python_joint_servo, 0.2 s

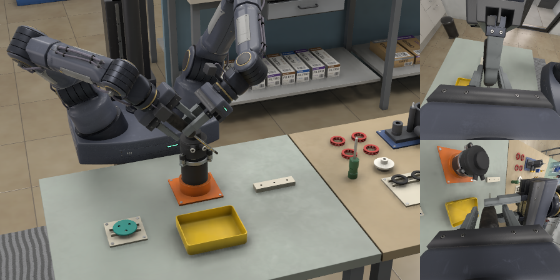R joints 10 41 46 73 -8 69 25, 517 12 280, -5 66 -75, -6 74 66, 55. L joints -8 28 2 86 38 62 86, 518 16 277, 7 -81 -58, -100 -9 0, 31. Torso joints 530. Base. Camera 1968 -352 1146, -82 24 -52, 30 95 -2
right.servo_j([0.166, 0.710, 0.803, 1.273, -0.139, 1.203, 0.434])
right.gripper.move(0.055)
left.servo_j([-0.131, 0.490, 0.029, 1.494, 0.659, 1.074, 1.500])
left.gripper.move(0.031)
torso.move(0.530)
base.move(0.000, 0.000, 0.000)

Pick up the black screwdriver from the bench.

right.servo_j([0.167, 0.711, 0.802, 1.270, -0.139, 1.206, 0.433])
right.gripper.move(0.019)
left.gripper.move(0.018)
